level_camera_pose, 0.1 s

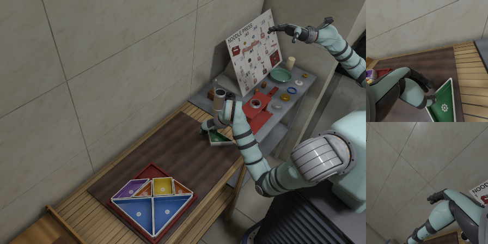R 386 583 996, -70 -7 -71, -71 -1 71, 81, tips 13 -10 103, 18 89 104, 3 90 105. L 152 946 836, 21 94 26, 98 -22 -2, 17, tips 12 -24 104, 18 -54 105, 3 -54 105. Base. Camera 1015, 3 73 68, 100 -4 0
R596646499430493429429499571081t500500500i500500500m500500500 L538737459521594526598478498017t500500500i500500500m500500500 B500500500

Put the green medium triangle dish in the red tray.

R596646499430494429429499571081 L538738459521594526598478498017
